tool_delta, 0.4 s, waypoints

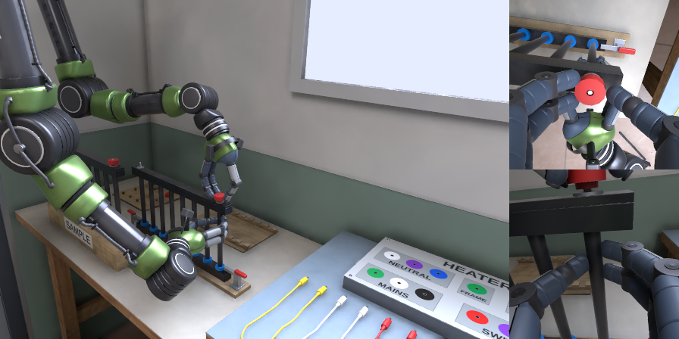R -78 444 834, 57 0 82, 82 0 -57, 8, tips 0 -12 145, 12 13 146, -12 13 146. L -71 366 837, 0 100 0, 79 0 -62, 23, tips 0 20 144, 12 -21 146, -12 -21 146. Base. Camera 619, 1 34 94, 100 -3 0

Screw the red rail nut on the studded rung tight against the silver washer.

R499500500500500500492t500521490i500480490m500481492 L499497500500500500497t500498501i500499500m500503501 B500500500
